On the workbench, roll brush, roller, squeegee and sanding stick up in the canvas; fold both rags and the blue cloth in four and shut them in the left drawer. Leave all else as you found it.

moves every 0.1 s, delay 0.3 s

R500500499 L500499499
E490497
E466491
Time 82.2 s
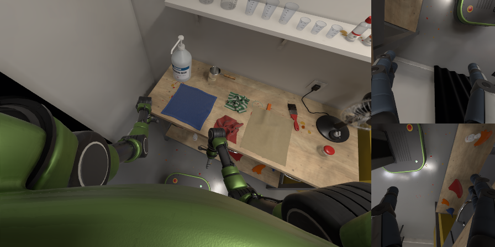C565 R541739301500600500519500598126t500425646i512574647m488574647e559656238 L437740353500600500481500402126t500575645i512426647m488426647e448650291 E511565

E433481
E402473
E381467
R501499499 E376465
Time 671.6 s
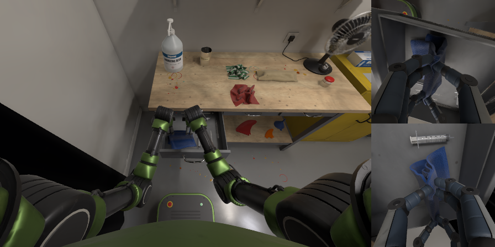C558 R507699358492598484501484401001t500491644i512510645m488508647e546653272 L479699358508599485489516598000t500508643i512491645m488492647e454655267 E500558

R501517516503500500500 L500516516503500500500
R501517516504500500500 L500516516504500500500
R501516517504500500500 L499516516504500500500
R501516517504500500500 L499516517505500500500
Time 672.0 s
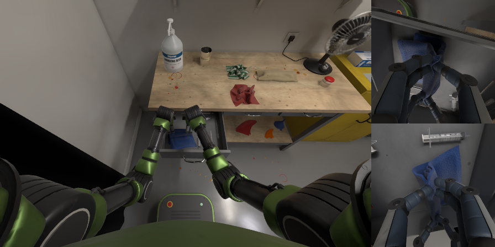C558 R507704364492599485501485401001t500491644i512510645m488508647e545652275 L479704364508599486489514598000t500508643i512491645m488492647e454654271 E500558

R501515517505500500500 L499514517505500500500
R501512516505500500500 L500512516505500500500
R501510515505500500500 L500509515504499500500
R501507512 L500507512504499500500
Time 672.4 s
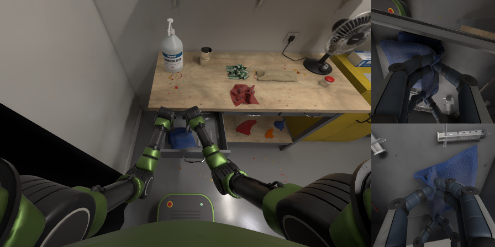C558 R507710370492599490502490401001t500491644i512510645m488508647e544651278 L479711370508599491489510599000t500508644i512491645m488492647e455653274 E500558

R501505509503501500500 L500505508
L500502504502500500500
hold
Li500522489
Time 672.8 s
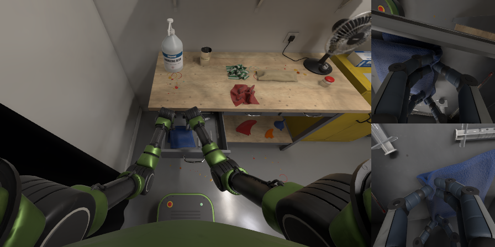C558 R507715376492600494502494400001t500491644i512510645m488508646e543650281 L479715376508600496489505599000t500508644i512491645m488492647e455652277 E500558

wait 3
L499499500t500475485i500519491m500523488
Lt500491494i500506496m500508494
L500498501t500510501i500490501m500490499
Lt500517502i500485501m500484500
L500497500t500518503i500484502m500483501
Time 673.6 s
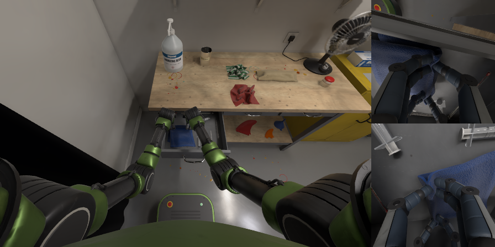C558 R507715377492600496501496400001t500491644i512510645m488508646e543649282 L479715377508600497489504599000t500508644i512491645m488492647e456652278 E500558

Li500491501m500490501
L500497499t500503500m500497500
L500497499i500499500
L501496499i500501500
